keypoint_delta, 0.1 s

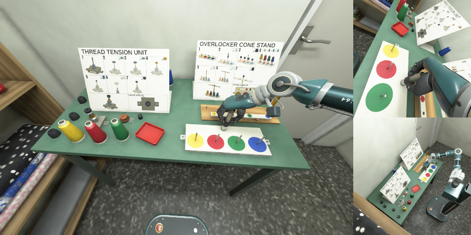R 212 413 340, 0 100 -2, -90 1 43, 20, tips 13 29 124, 24 63 125, 6 65 125, -11 43 56, -22 42 51. Base. Head 3 49. Camera 494, 0 75 66, 100 0 0

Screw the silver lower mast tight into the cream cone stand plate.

R500500498481500506514498503t501505499i500498499m500497499r500500500l501499501 B500500500
